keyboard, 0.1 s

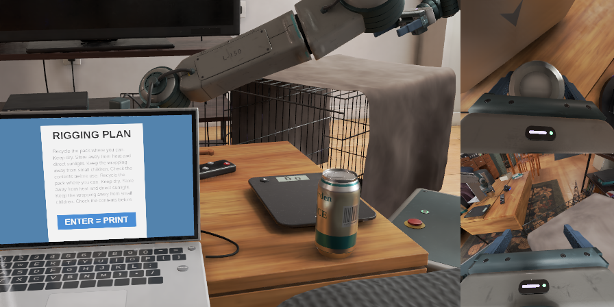R 457 189 1710, -86 38 -34, -32 13 94, 110. L -183 375 860, -37 81 -46, -78 -1 62, 95. Camera 407, 0 31 95, 100 -1 0

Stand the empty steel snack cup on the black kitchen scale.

L> d16 r12 w4 e2 x9
